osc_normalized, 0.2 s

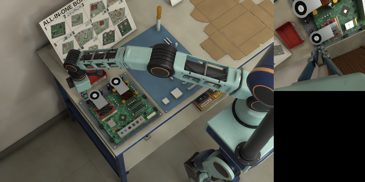R 555 433 86, 0 0 -100, -98 20 0, 10. Base. Camera -184 678 1521, 38 -27 -88, -61 -80 -2

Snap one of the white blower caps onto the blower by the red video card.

[0.001, -0.006, -0.013, -0.017, 0.010, -0.014, 1.00, 0.000, 0.000, 0.000]
